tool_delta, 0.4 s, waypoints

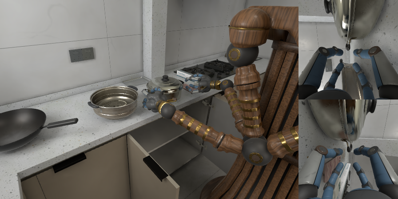R 307 523 1264, -71 21 67, 38 -69 62, 54, tips 0 -37 179, 37 0 179, 0 37 179, -37 0 179. L 2 522 1040, -34 15 93, 70 70 15, 52, tips 0 36 179, 36 0 179, 0 -36 179, -36 0 179. Camera 1433, 0 47 88, 100 0 0

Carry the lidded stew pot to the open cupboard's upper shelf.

R497503530500500500494t500502499i497500499m500496499r503500499 L501504532500500500501t500500500i500500500m500500500r500500500
